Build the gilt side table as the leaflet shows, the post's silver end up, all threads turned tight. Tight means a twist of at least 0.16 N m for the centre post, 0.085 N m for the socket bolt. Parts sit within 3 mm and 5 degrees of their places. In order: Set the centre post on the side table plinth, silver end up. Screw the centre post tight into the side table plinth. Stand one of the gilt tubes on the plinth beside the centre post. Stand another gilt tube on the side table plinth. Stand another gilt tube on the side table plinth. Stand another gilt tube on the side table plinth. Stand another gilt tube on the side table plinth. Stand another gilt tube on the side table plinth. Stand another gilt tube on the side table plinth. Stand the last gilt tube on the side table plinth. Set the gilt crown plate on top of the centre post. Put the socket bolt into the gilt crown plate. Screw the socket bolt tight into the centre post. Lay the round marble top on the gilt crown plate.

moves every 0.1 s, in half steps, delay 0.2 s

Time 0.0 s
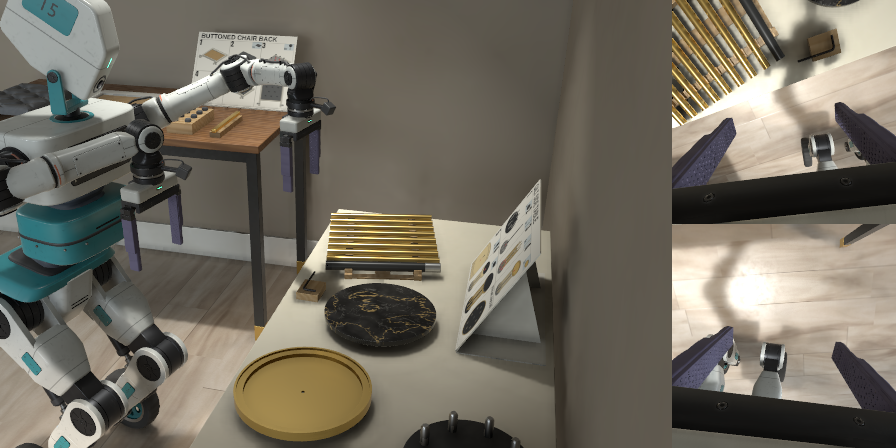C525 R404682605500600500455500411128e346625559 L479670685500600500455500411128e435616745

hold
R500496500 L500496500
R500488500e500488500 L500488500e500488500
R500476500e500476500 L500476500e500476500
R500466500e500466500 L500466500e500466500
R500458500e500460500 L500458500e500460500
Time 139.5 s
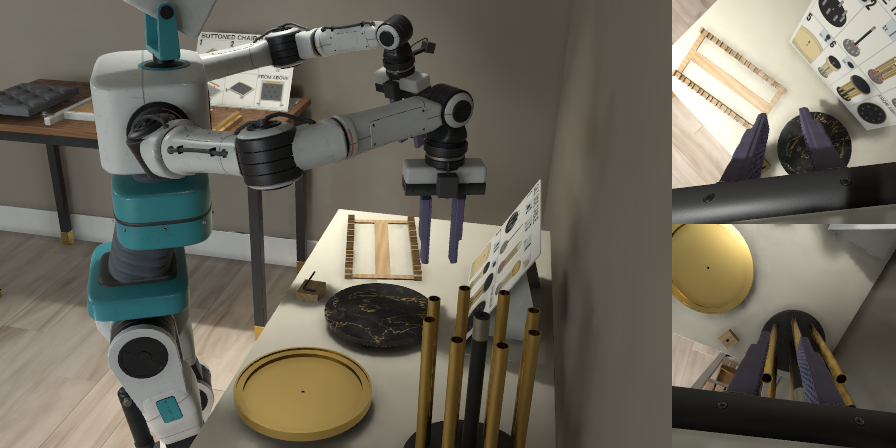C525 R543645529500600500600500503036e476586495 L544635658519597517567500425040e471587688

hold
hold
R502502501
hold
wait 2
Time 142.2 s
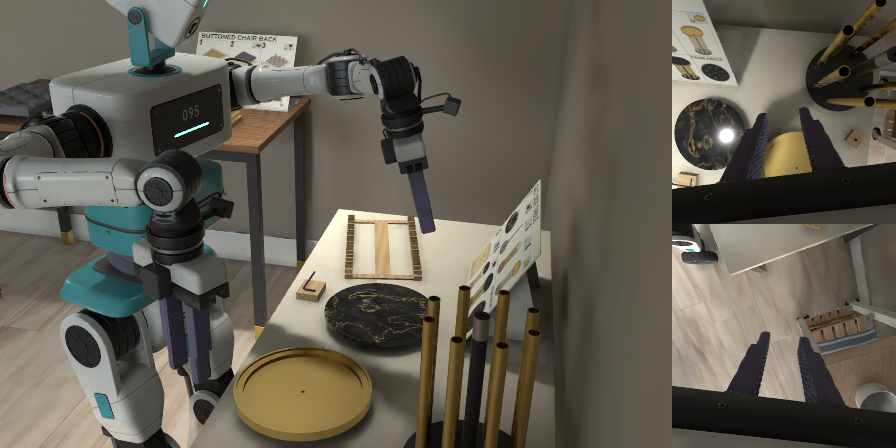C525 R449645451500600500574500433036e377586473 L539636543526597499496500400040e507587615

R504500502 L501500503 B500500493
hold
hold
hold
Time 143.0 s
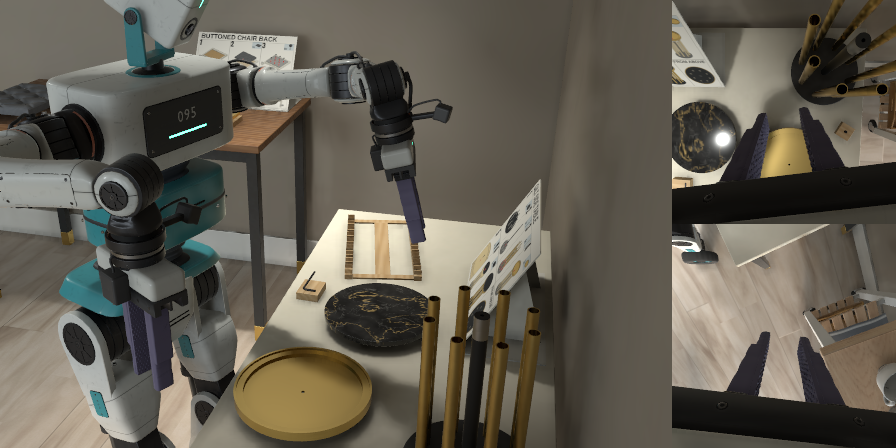C525 R440645448500600500570500429036e370586474 L535635535526597498491500400040e508587610

R518560585483466502500 L484582525484542480500
R517564589483466502500 L478592527485546478500e531552597
R519564590483466502500 L475598530486546479500
R518562592486468501500e542500498 L470600534485544481500
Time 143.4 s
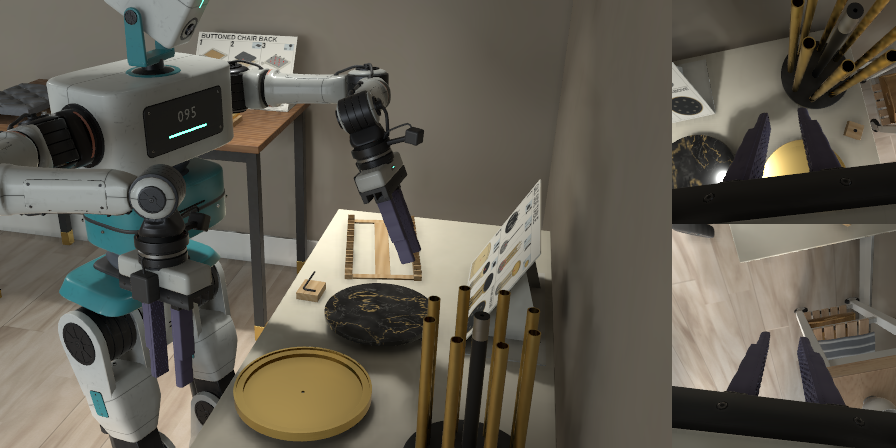C525 R443657464500599488585494447036e368589474 L533651540537591479463494407036e517597628

R518560592487470502500 L466600536485540481500
R518558592487470502500 L465600540487538482500
R517560594487470502500 L462600541489536483500
R517560594487470502500 L461598542490532485500e482554570
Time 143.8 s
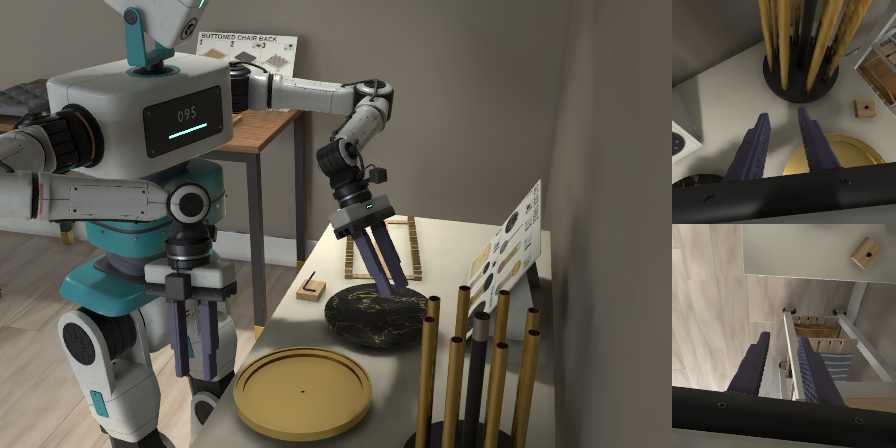C525 R447671484503597475595490471036e377589473 L526673547541580457434493425036e520610648

R517560594486470504500 L462598541489530487500e478552565
R517560594486470504500 L465602535491528488500e475554550
R518562592486468504500 L471606528492526489500
R517564589486466504500e603564554 L481578517493518492500e484532516
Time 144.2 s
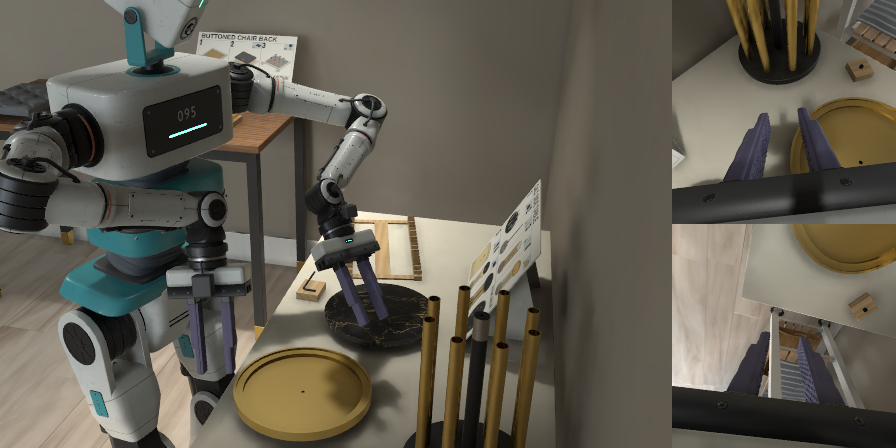C525 R451684505507594466599491495036e399593476 L518695556536572440416497445036e516622664

R517568587486466504500e592578561 L493534510497508496500e490518510
R516576575485462503500e579578568 L500504500
R513584560484456505500e552586563
R508564539489466503500e525566541
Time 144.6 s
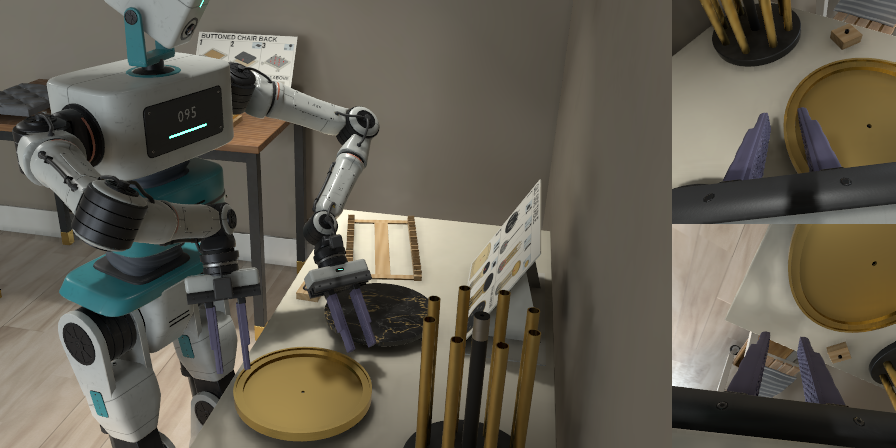C525 R455699525514590458598495521036e423607489 L513711560532567433410500457036e512631669

R503528515e506528515
R502504501500496500500
R499500497
R498500499500500500500
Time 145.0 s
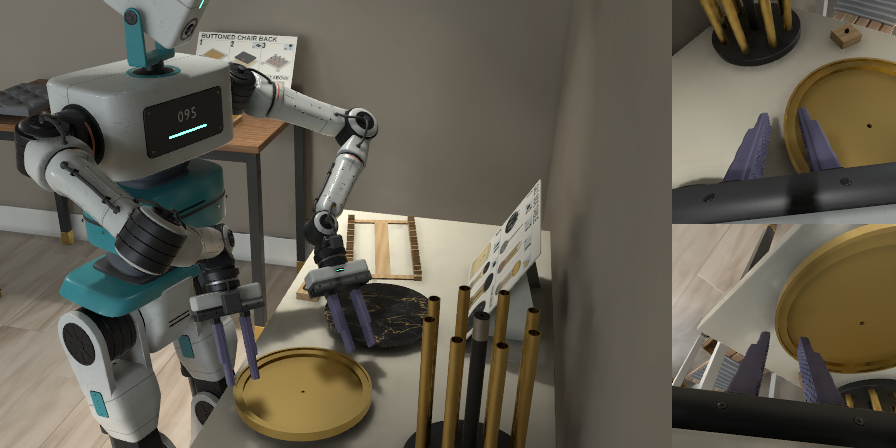C525 R457712534521586455591500542036e430620498 L513711560532567433410500457036e512631669

R497512494 L500514496
R493534487 L499534490
R493546487 L499546490
R498546495e482540499 L498548495
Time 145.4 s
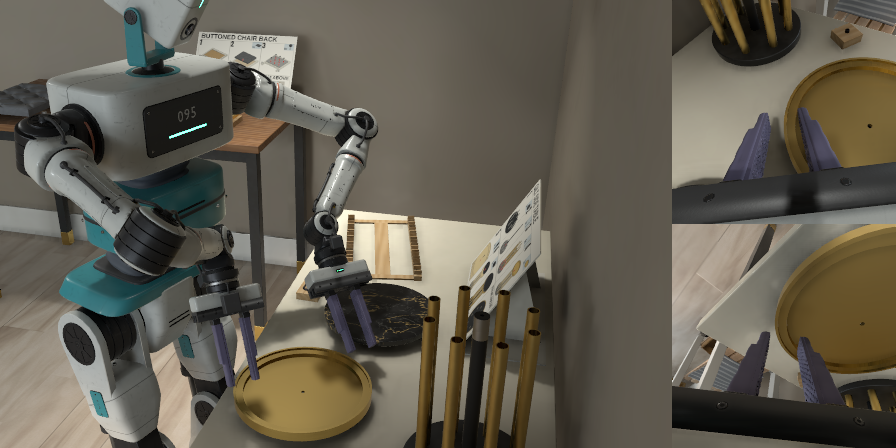C525 R456713533522586455590500543036e430620498 L513712560532567433410500457036e512632669

R500540500e479544500 L500542500
R500534500e490530506 L500534500
R500522500 L500522500
hold
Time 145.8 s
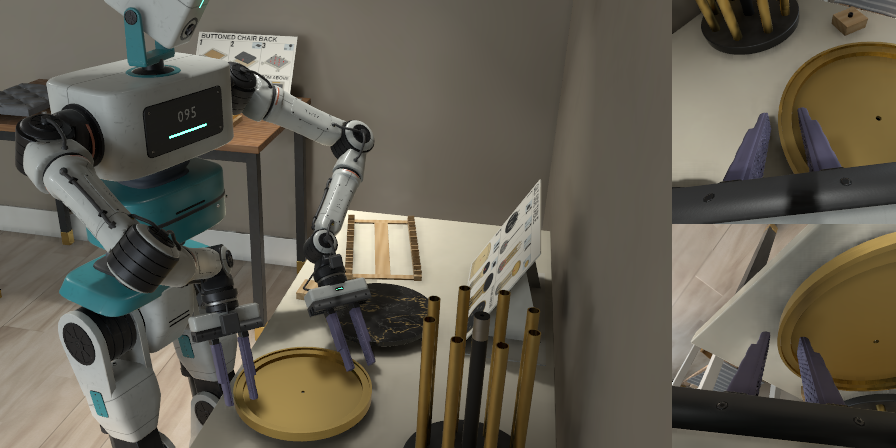C525 R456722532521586455590500543036e426628498 L513722559532567433410500457036e509638666

R499502502 L500500500
hold
R500500500500500500464 L500500500501500498464
hold
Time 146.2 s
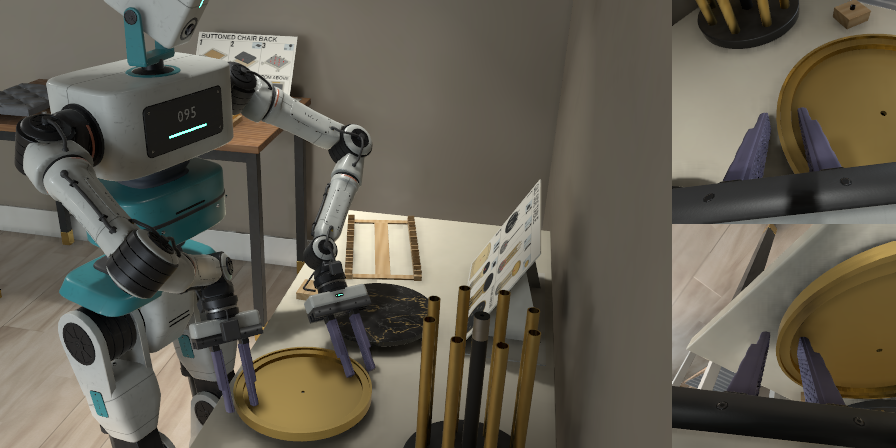C525 R456725532522586455590500543036e426630499 L513725559532567433410500457036e509640665

hold
hold
hold
hold
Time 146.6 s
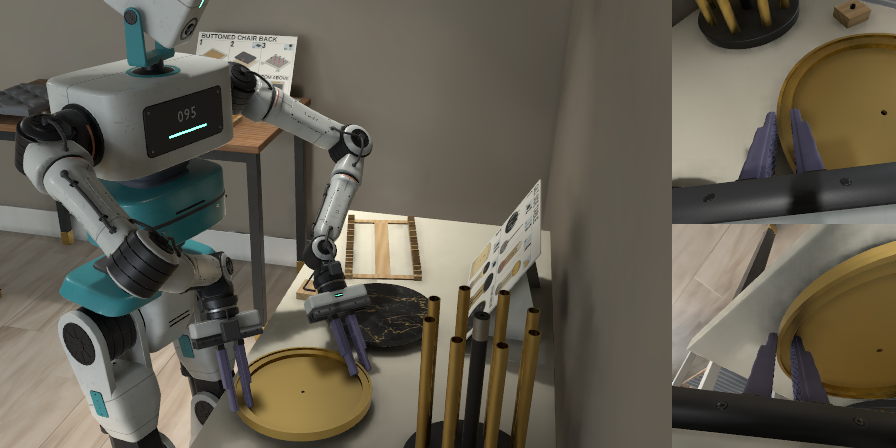C525 R455725532521586454591500542017e426630499 L513725559532567433410501457017e509640665

hold
R499482502 L501482498
R499456502 L501454498
R502434501 L505430496e519460508
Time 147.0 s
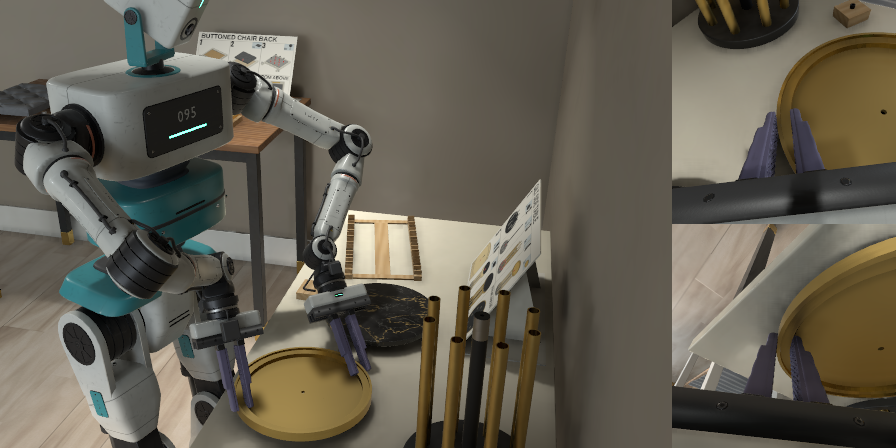C525 R455725531521586454591500541017e426630499 L513725559532567433410500457017e509640665

R501426503 L504424497e518458510
R504422502505496503500 L506418494503500499500e521450503
R506420501514496503500 L509410491511500501500e530430487
R509418500519496503500 L513404489515500501500
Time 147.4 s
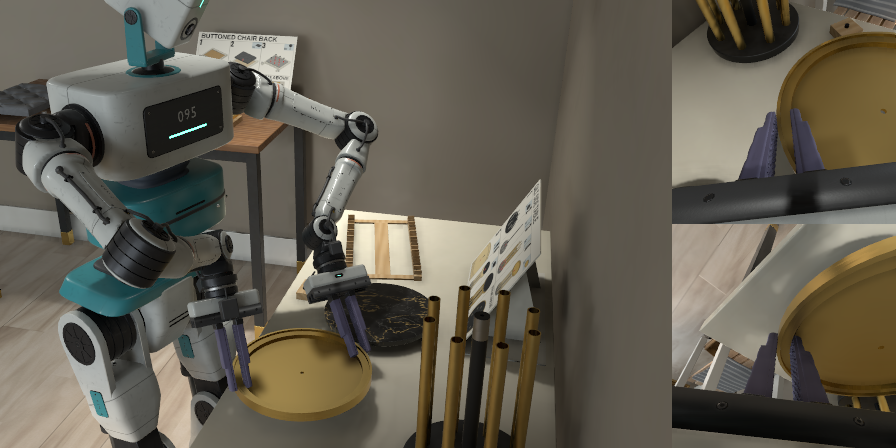C525 R455712532520587455591500541017e426624496 L513712559531569434410500457017e512633667

R512416500520496504500 L515402490518498501500
R513416500521494503500e456436460 L518402492518498501500
R516416500521494503500e456440467 L519402490518498501500
R516418500521494503500e454448471 L520404488517498502500
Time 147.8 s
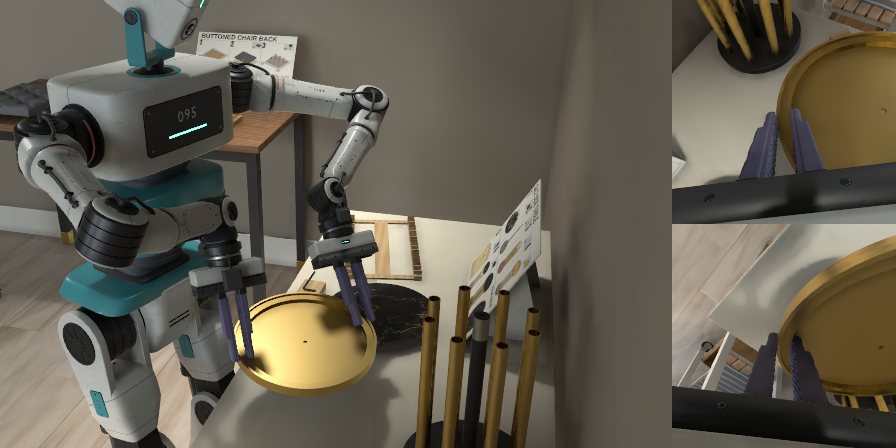C525 R457694531517593468591498541017e420611487 L515692558528578445409503458017e518616663

R515418497521494503500 L520404488520498502500
R515418494523494504500 L519404485520498502500
R513418493523494504500 L516406484520496502500
R512418491523494504500 L515404481520498502500
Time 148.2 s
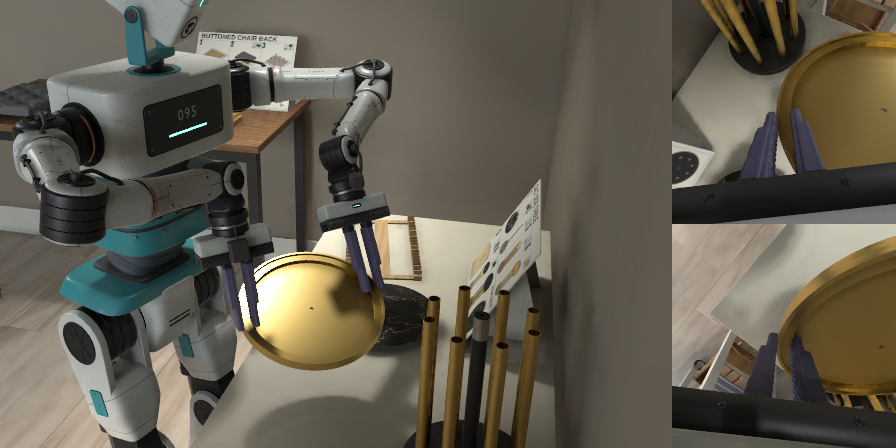C525 R461677530513598484591494540017e410600481 L518673557525588459409506459017e520599657

R510418490524494502500 L514404478521498500500e489438441
R508418486524494502500 L511404476522496501500e484440434
R506418485526494503500 L509406475522496501500e478444431
R506420485526494503500 L509406475522496501500
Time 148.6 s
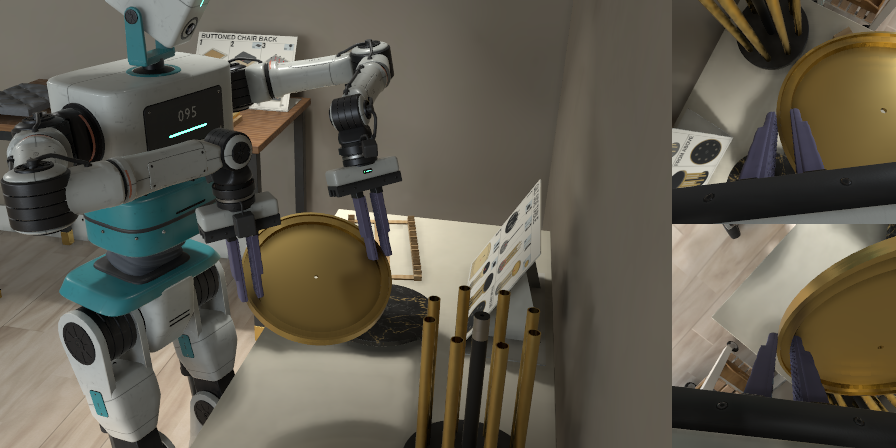C525 R463660527509600502591491539017e401594477 L521654553521594475409509460017e519587646

R506420485526494503500e473482495 L509408475524496502500
R505420487528494504500 L509408475524496502500
R505420487528494504500 L508408477524498502500
R504440493521496500500 L506432485516498500500
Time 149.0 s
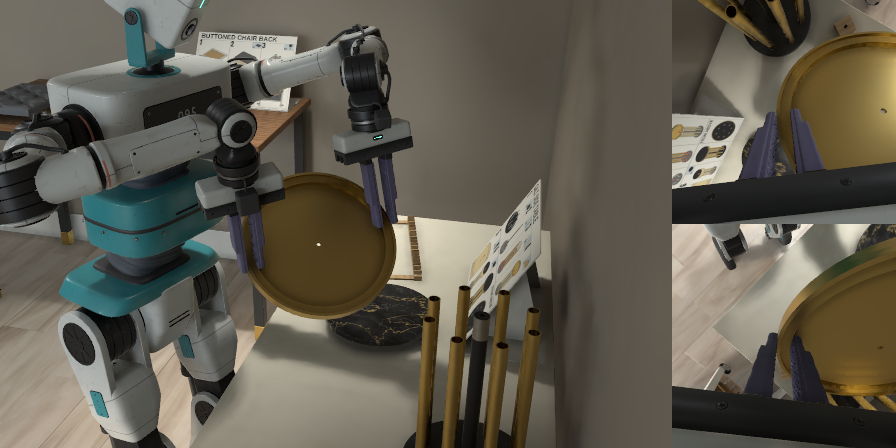C525 R464643523504598521591488539017e395590476 L522634549516598494409513461017e514576630

R501470498510496499500 L501468494506498497500
L503490499
hold
L501496498499498497500
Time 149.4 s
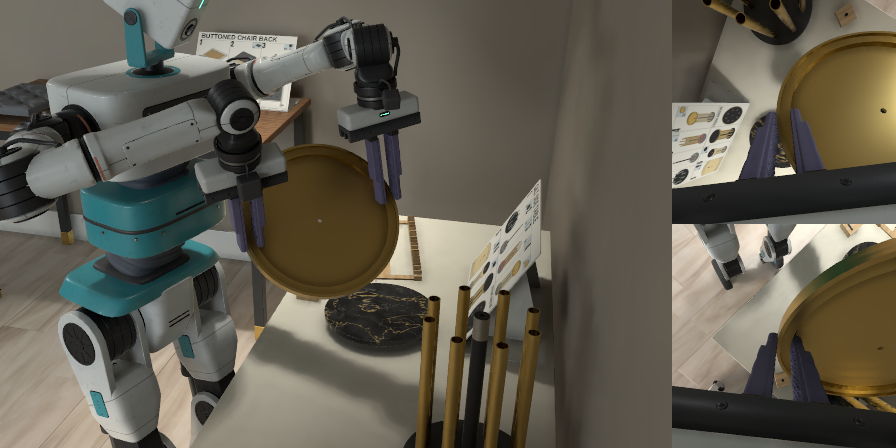C525 R465633522502595532591486538017e395589476 L523623546514599505409515462017e506571616

B504500506
B513500518
B520501528
L509502500 B520501528
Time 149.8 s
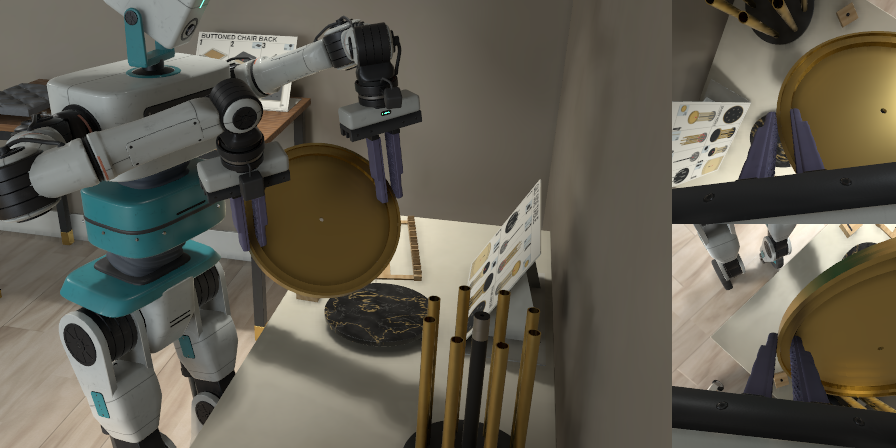C525 R466633522501595532591486539017e396588476 L524623547515599505409515461017e506571617

B511500516
L496494500
hold
hold
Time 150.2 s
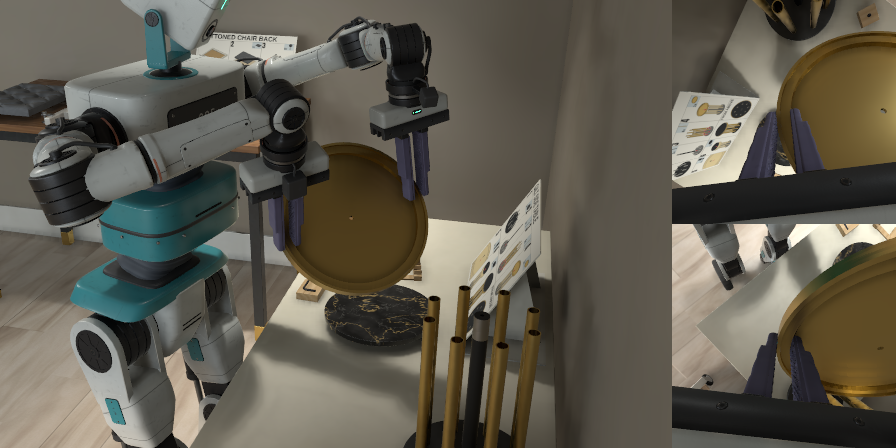C525 R479634523498595532588486545017e413588472 L535624552513599506412514455017e512571621

hold
hold
hold
hold
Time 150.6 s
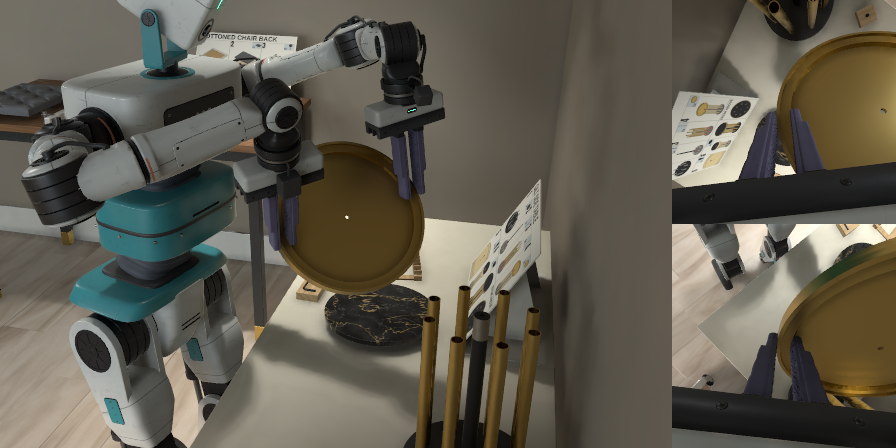C525 R478633523499595532588486545017e411588472 L534624552514599506412515455017e511571621

L501496498
hold
R501496498498500499500 L501500498498500499500
R520492479489498496500 L519502485489500496500
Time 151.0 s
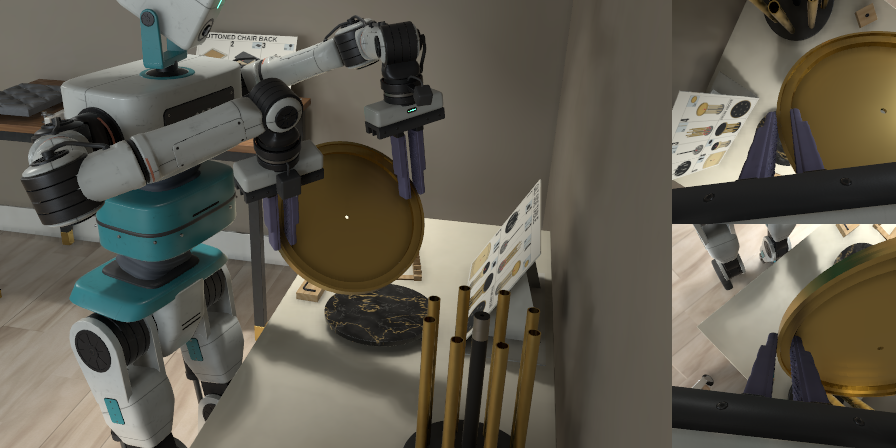C525 R478633523499595532588486545017e412588472 L534623552514599506412515455017e511571621

R547490460477496492500 L543500471477498492500
R562484449473496490500 L558498461472498489500
R564480446472496489500 L561494456472498489500
R564480446473496487500 L560488453473500487500
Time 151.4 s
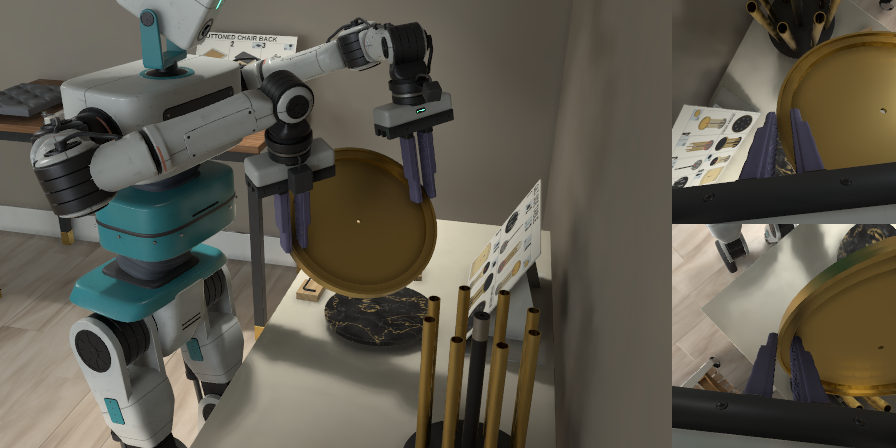C525 R484632517501598520588490546017e415586474 L540624547517598494413512453017e513573623

R562480445474496488500 L561490451474500488500e504512502
R562484445476496489500 L562496449476500489500e501512494
R564488446476496489500 L564500450476500489500e502516488
R563494448476498489500 L564504450476500489500e503524486
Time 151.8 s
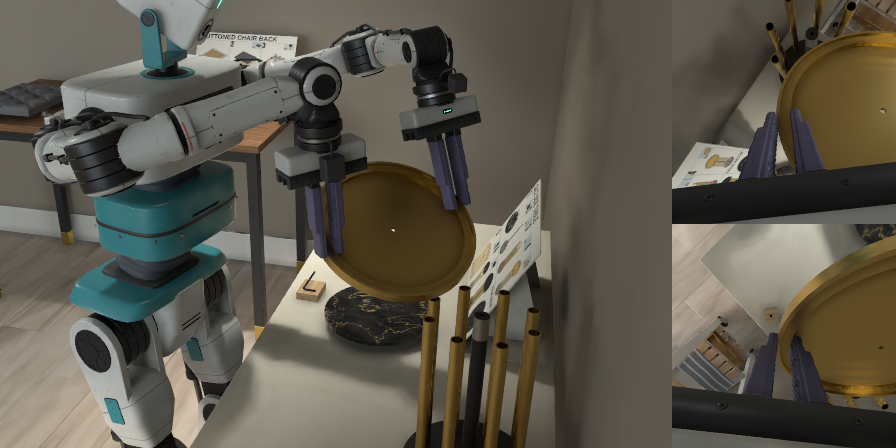C525 R498629505508600499588493548017e424581479 L553623537523594474413508451017e515576624

R562500449476498489500 L564508450477500488500e503528479
R559506450478498490500 L564516450477500488500e502532476
R558514452477498492500 L562522449479502489500e497534469
R556520455477500492500 L561530451477502488500e496540466
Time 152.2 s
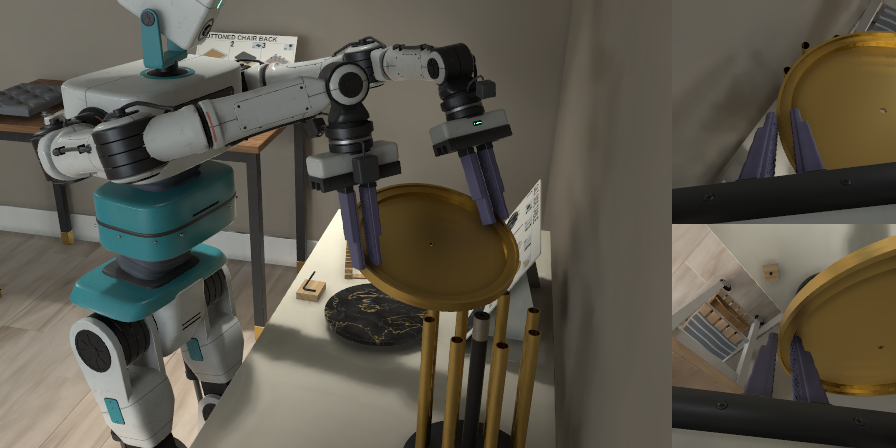C525 R513629493515597482588496548017e431579485 L567626525529586458413505450017e515582621

R552528458477500492500e528512520 L558536452477502488500e495546468
R543534467475502491500e525510513 L551544457475504487500e501552478
R533536477473502490500e519512511 L541546466474504488500e506552494
R516536491481500494500e511518504 L523542483482502490500e505544503
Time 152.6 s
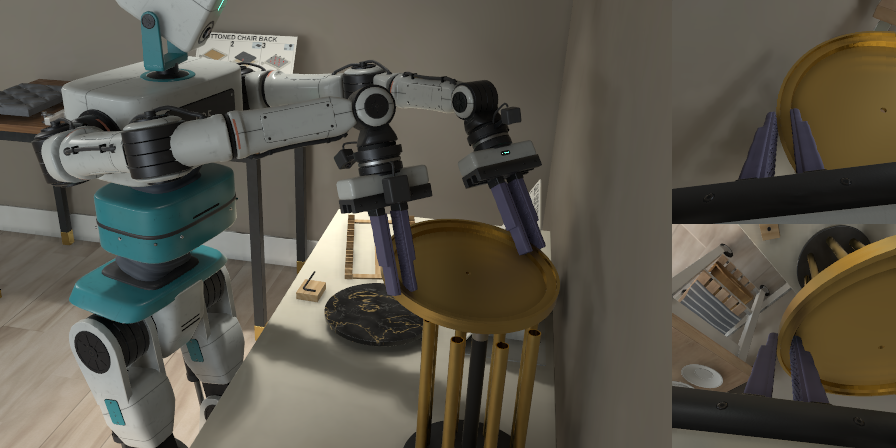C525 R525635483519592465589499546017e438581491 L581634514532576443412501453017e514592614

R505522498e503510499 L510522494492500493500e506520506
R496516500e498506495 L500512500e502508501
R493516501 L498512499e503508499
R496518500 L500516500e503510499
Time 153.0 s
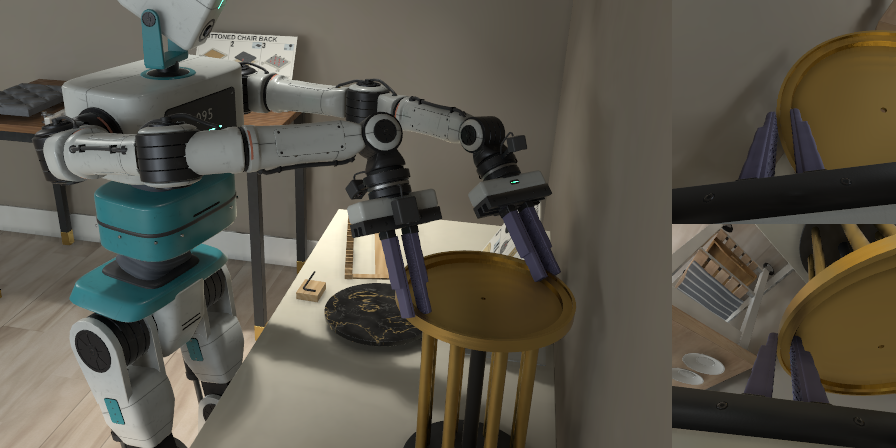C525 R529643481521587455590501543017e441584492 L585643511534568435411500455017e515600614

R497516501e496504495 L502516501e500510500
R496510503e499506497 L502508501e498506499
R497506501497498501500e501508498 Le502502501
Re498500499
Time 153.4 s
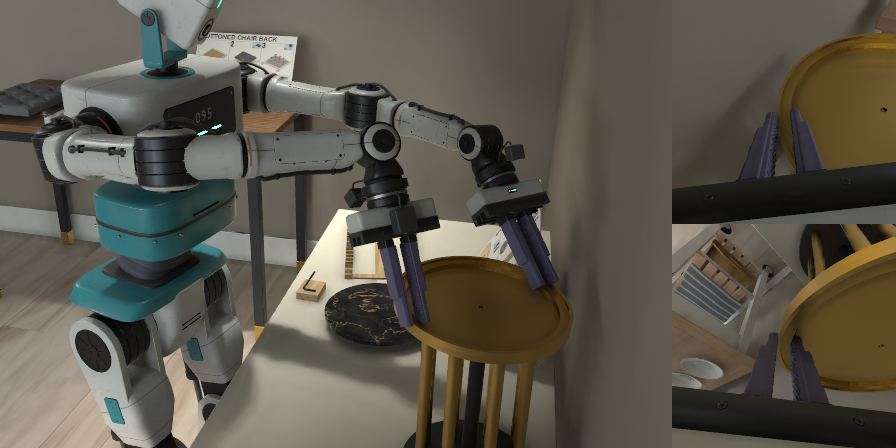C525 R528646481521587455590500544017e441586492 L585647511533568434411500455017e515603614

hold
R495496502
hold
hold
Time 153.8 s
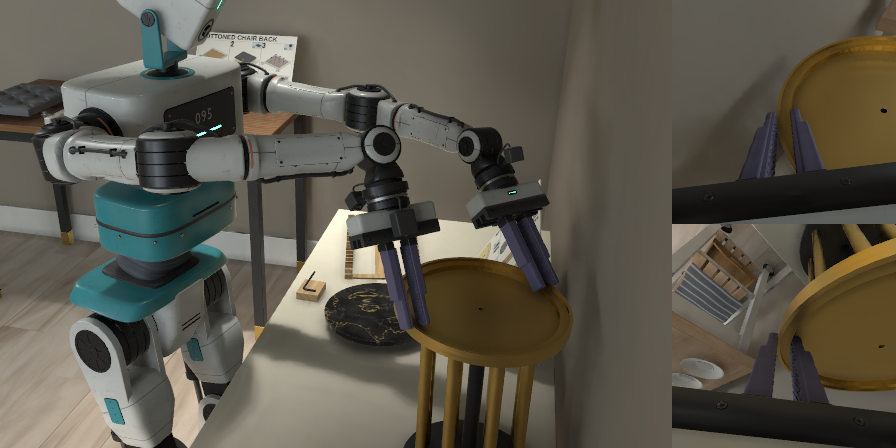C525 R528647481521586454590501543017e442586492 L585647511534567434411501455017e516603615

R497502501 L501500503501500498500
R498508504 L502504501
R497512505500498500500 L502508501
R497512505 L502512501503500499500
R496508503502496501500 L502510501504500497500
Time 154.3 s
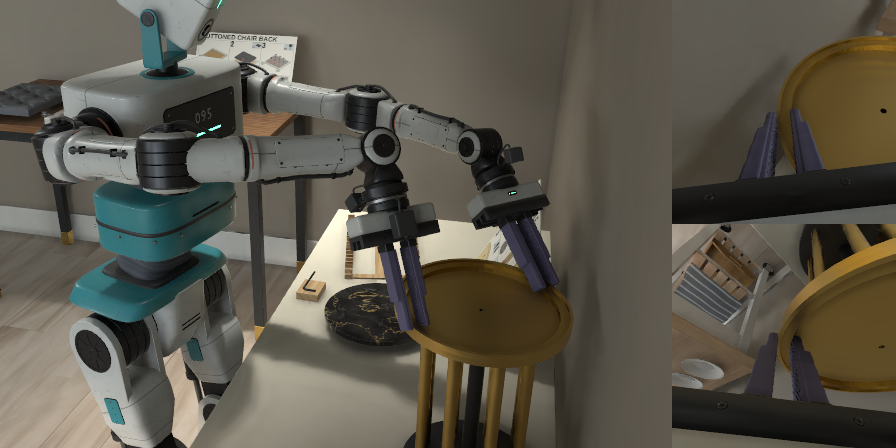C525 R529648482522586454591500542017e442587492 L585647511534566433411501455017e516604615

hold
hold
hold
R497506501501496503519 L502506501502500501519
hold
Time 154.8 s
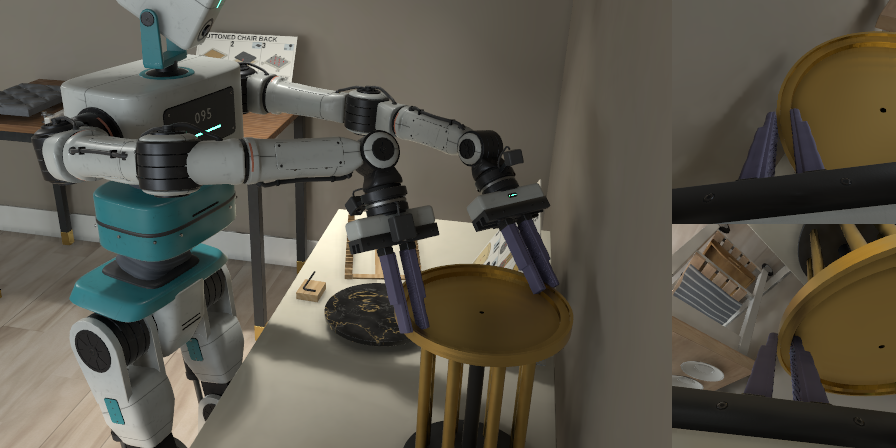C525 R529649482522586454591499542017e442587492 L585648511534567433410502456017e515604615

hold
L500506500502498501500
hold
hold
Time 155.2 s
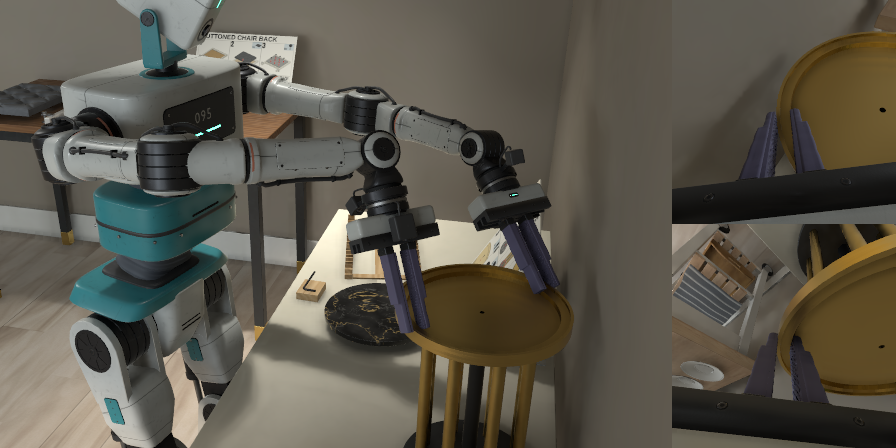C525 R529649482522586454591499542017e442587492 L585648511533567433410501457019e515604614

R500490500 L499488502
R500458500 L500458500
R487440502 L502440513
R458452507 L505452541
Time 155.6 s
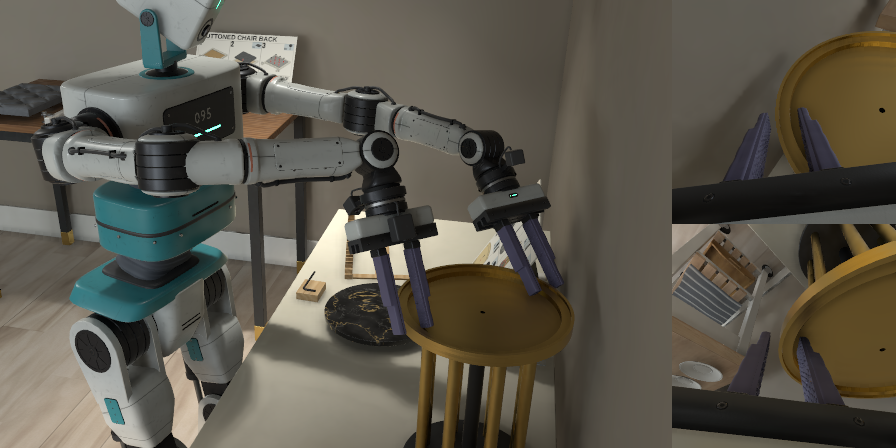C525 R528649482522586455590500543036e442587492 L585648511533567434410501456036e515604614

R432474508 L513474573e536482588
R412490511 L516492593
R399498513 L515498602
R395500513 L514500603
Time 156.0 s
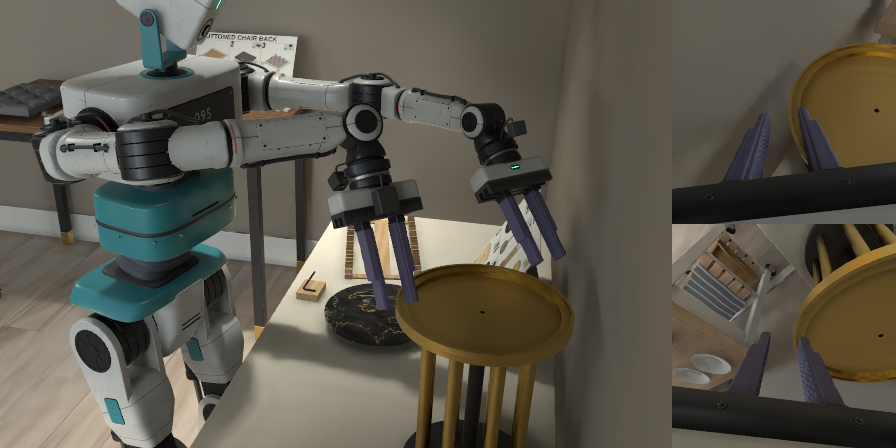C525 R520639484522586454590500544036e435581487 L587638520534567434410502456036e519599624

R416500511 L512500582
R458502507 L508500541
L502502508
hold
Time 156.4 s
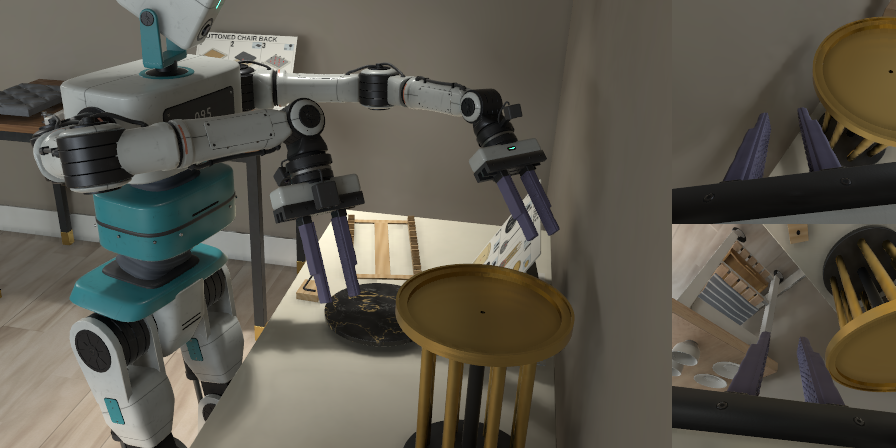C525 R499638486523586454590499544036e420580478 L590638541534567434410501456036e523600646

hold
R499500502500500500500 B500500503
B500500513
R500500500 B500500527
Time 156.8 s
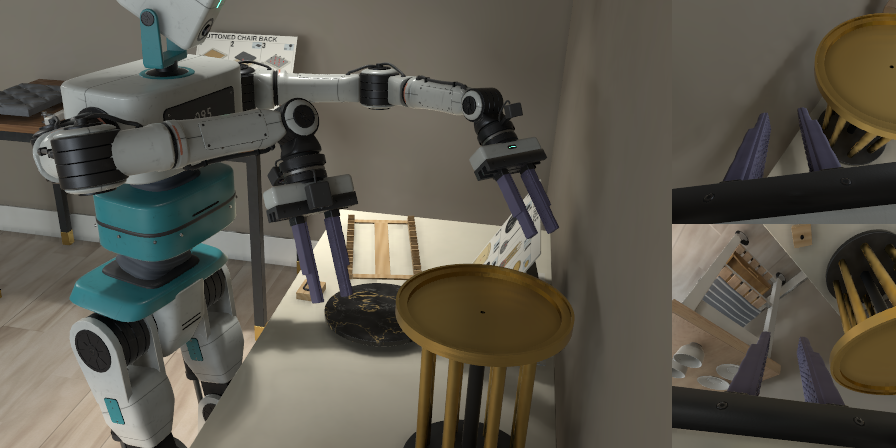C525 R498638487522586454590500543036e420580477 L590638542533567434410501456036e524600647

R502500501 L502500505 B500500541
R503500504 B500500554
L501500503 B500500563
L501500503 B500500568
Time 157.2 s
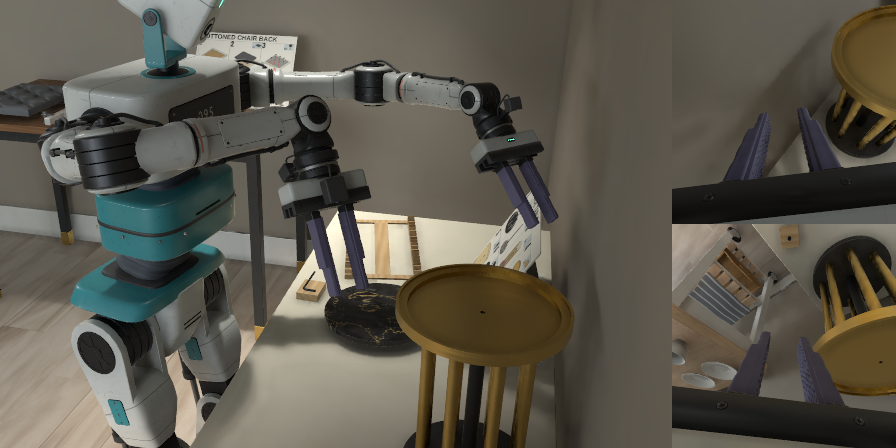C525 R507638494525586456586500550036e429580479 L594638556538567437414501449036e520600656

B500500570
B500500570
B500500565
B500500557
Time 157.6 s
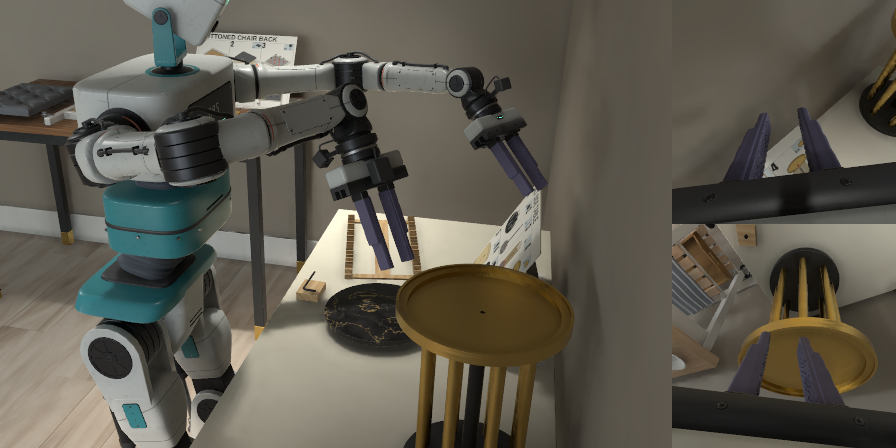C525 R527639517534586462574500567036e454580487 L600638596550567446426501433036e507600678

L499500497 B500500546
B500500533
L500500496 B500500518
R499500497
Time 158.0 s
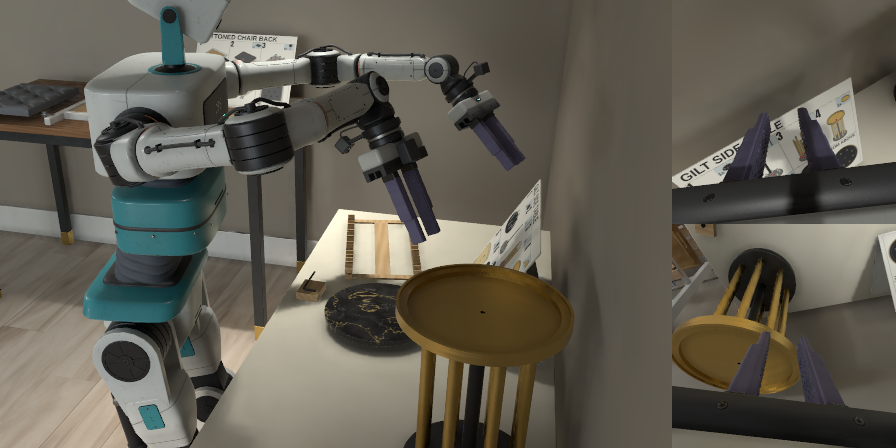C525 R540638540540586469561500579036e474580497 L598638631559567455439501421036e492600695

R500500496 L500500496
L501500498
hold
hold
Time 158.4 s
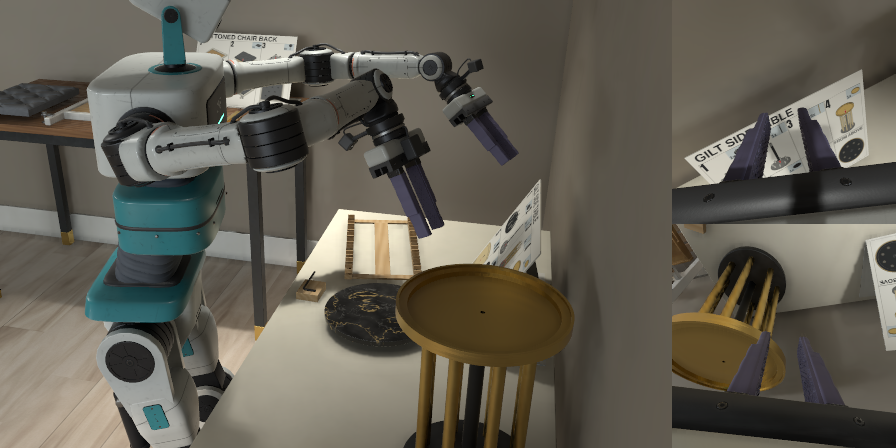C525 R542638544541586470559500581036e477580499 L597638636560567457442501419036e489600697

hold
hold
R479538475510504499488
R459576450522508498500
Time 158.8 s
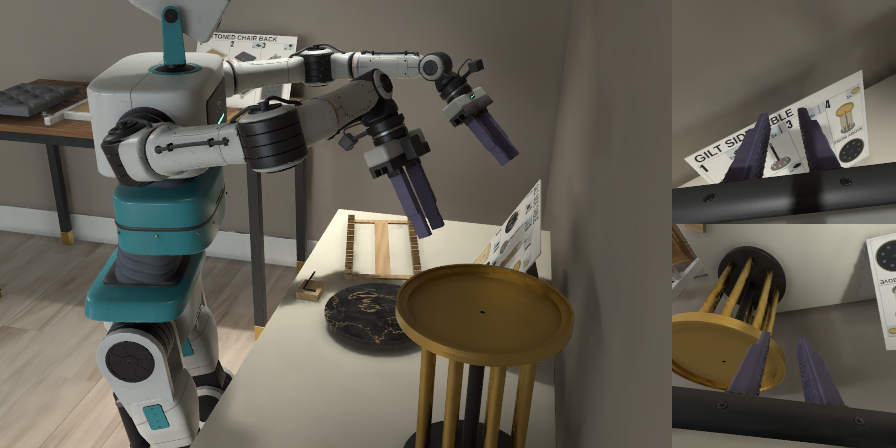C525 R542638544541586470559500581036e477580499 L597638636560567457442501419036e489600697

R449590438523508499500
R447588442521506500500
R446586445517506502500
R447584444516506504500
